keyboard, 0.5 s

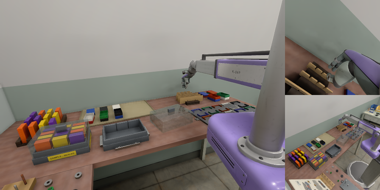R 358 337 1147, 0 100 0, -21 0 98, 13, tips 15 34 121, 24 61 122, 6 61 123, -9 31 79, -18 32 71. Base. Camera 441, -2 33 95, 100 5 0

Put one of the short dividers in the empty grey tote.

> d4 f40 w3 x5 thumb 0 4 1 index 0 -2 0 middle 0 -5 0
